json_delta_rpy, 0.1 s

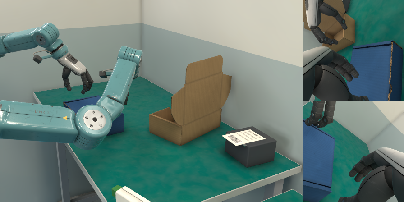R 671 -150 950, 11 14 -98, 62 76 18, 44, tips 15 20 125, 21 78 125, 4 79 125. L 580 20 961, 12 23 -96, -59 80 11, 41, tips 15 -19 124, 21 -74 125, 4 -78 125. Base. Camera -90 -1049 1374, 66 66 -35, 71 -71 0

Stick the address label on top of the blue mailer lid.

{"right": {"grip": 0.34, "thumb": {"thumb_x": 0.0, "thumb_y": -3.0, "thumb_z": 0.0}}, "left": {"grip": 0.29, "thumb": {"thumb_x": 0.0, "thumb_y": -1.0, "thumb_z": 0.0}, "index": {"index_x": 0.0, "index_y": -1.5, "index_z": -0.1}, "middle": {"middle_x": 0.0, "middle_y": 1.8, "middle_z": 0.0}}}
